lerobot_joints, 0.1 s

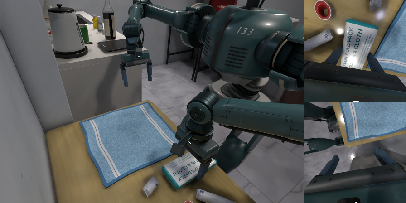R joints 112 69 -115 130 -79 69 -32, 344 -218 100, 1 25 -97, 100 -3 0, 105. L joints 98 48 -113 119 -93 73 -109, 382 185 28, -1 0 -100, 1 -100 0, 76. Torso joints 324. Base. Camera 661 395 475, -44 -69 -57, -85 52 4
{"right_j1.pos": 112.3, "right_j2.pos": 69.3, "right_j3.pos": -115.3, "right_j4.pos": 129.9, "right_j5.pos": -79.2, "right_j6.pos": 69.4, "right_j7.pos": -31.7, "right_grip.pos": 95, "left_j1.pos": 97.9, "left_j2.pos": 48.0, "left_j3.pos": -112.6, "left_j4.pos": 119.0, "left_j5.pos": -92.8, "left_j6.pos": 73.3, "left_j7.pos": -109.0, "left_grip.pos": 69, "t1.pos": 324.4, "forward.pos": 0.0, "left.pos": 0.0, "turn_left.pos": 0.0}

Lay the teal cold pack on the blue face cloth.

{"right_j1.pos": 112.2, "right_j2.pos": 69.3, "right_j3.pos": -115.3, "right_j4.pos": 129.7, "right_j5.pos": -79.2, "right_j6.pos": 69.4, "right_j7.pos": -31.9, "right_grip.pos": 59, "left_j1.pos": 100.7, "left_j2.pos": 46.2, "left_j3.pos": -109.8, "left_j4.pos": 118.7, "left_j5.pos": -88.8, "left_j6.pos": 76.7, "left_j7.pos": -101.3, "left_grip.pos": 63, "t1.pos": 324.5, "forward.pos": -0.1, "left.pos": 0.3, "turn_left.pos": 0.0}
